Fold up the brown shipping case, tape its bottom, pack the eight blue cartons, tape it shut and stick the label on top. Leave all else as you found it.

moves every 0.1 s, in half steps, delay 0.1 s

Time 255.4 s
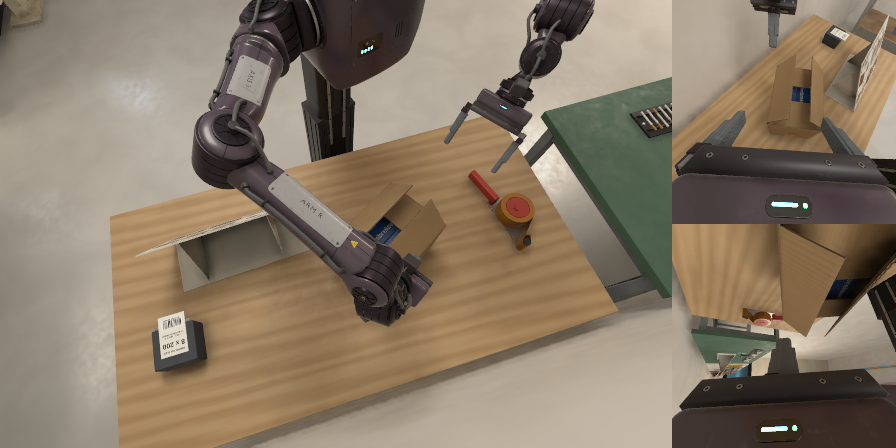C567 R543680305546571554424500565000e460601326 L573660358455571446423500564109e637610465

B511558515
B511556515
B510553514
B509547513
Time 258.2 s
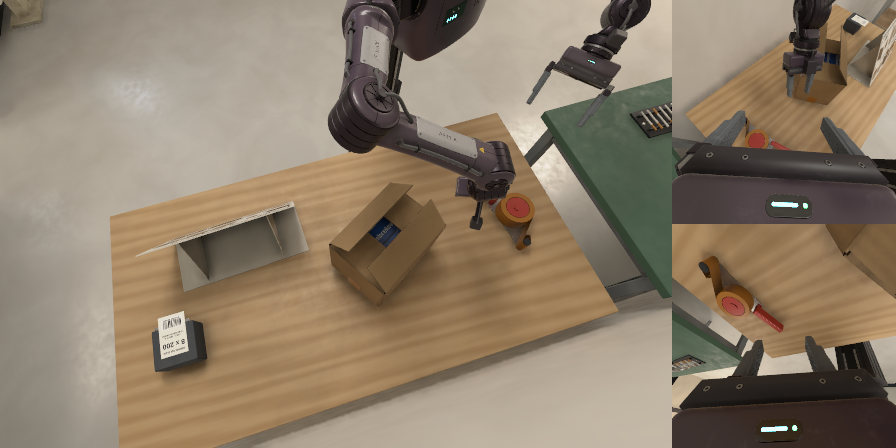C567 R590709362523590538403519514060e509607342 L623660384459571442418500557109e678609495

R556582555471460505500
R571578542472462506500
R582574532472462506500e654536547
R584570527474462507500e647536567
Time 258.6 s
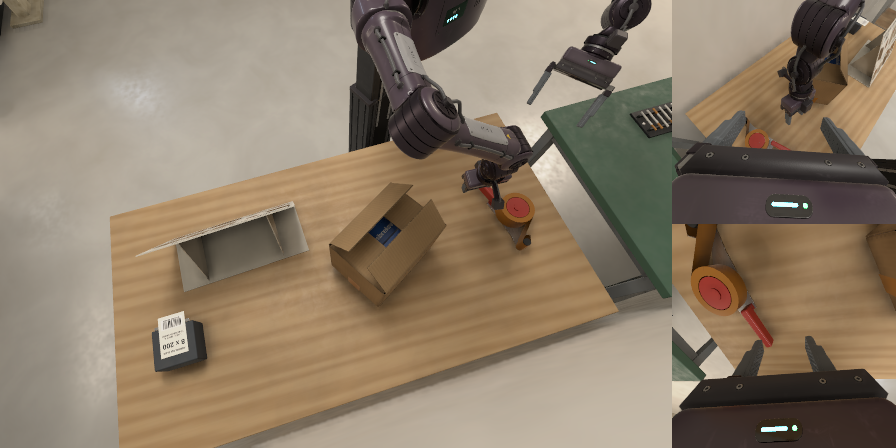C567 R602727374511597521403515480060e536614344 L623660384459571442418500557109e678609495

R584566524477464507500
R578562521478468505500e604560584
R560548515482476503500e570556572
R538530510487484503500e546544555
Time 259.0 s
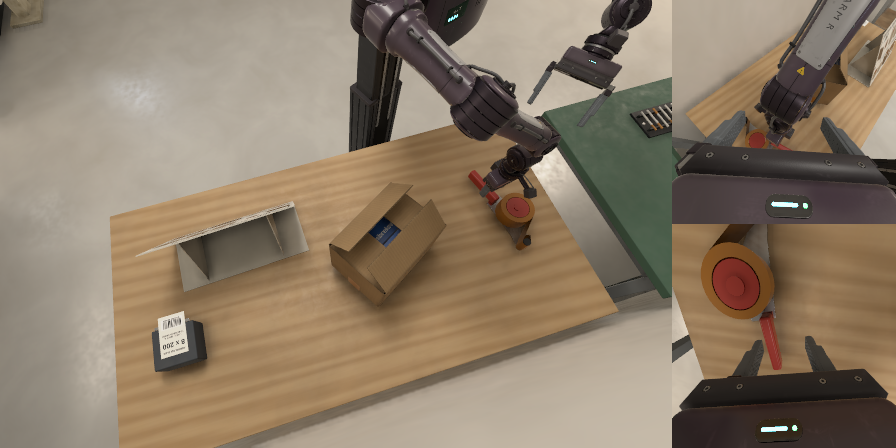C567 R620743379502600505412504453060e564624360 L623660385459570442418500557109e678609495

R516512503494492501500
hold
hold
R496500499
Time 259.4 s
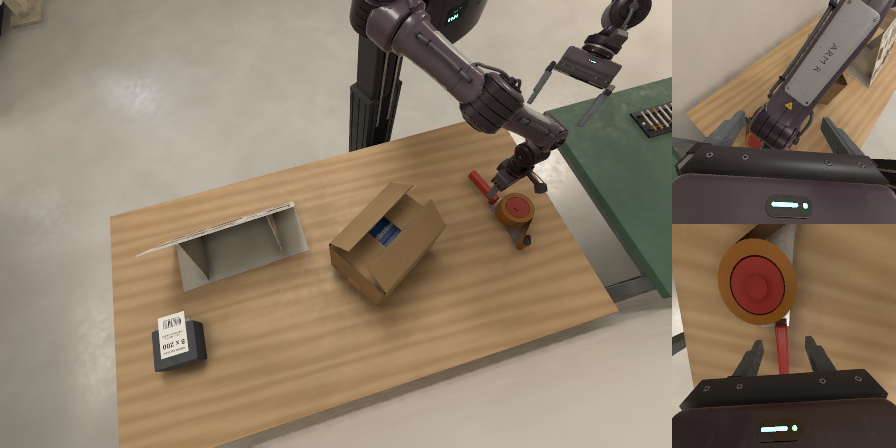C567 R626747381500600500416500446060e570629367 L623660385459570442418500557109e678609495

R498504499
R502524501e503532515
R503546503500502500500e504554527
R500558500e502564532
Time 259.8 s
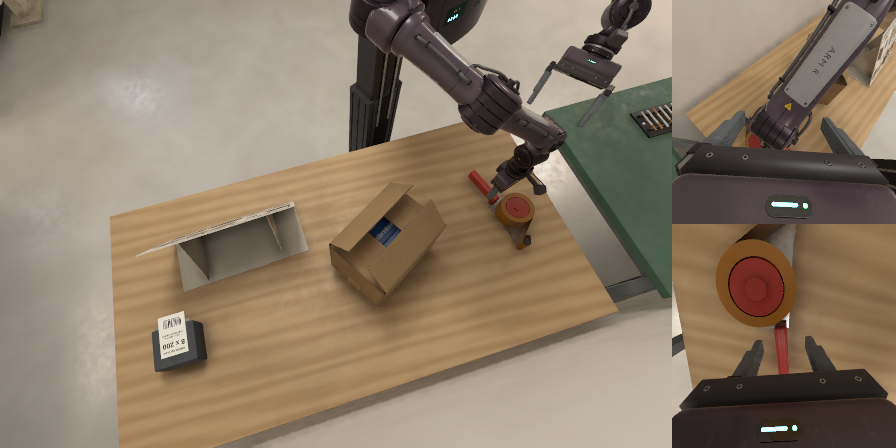C567 R626749381500600500416500446060e570632368 L623660385459570442418500557109e678609495

R500560500e503562538
R497554500e503554541
R497544500498500499500e501546540
R497524500
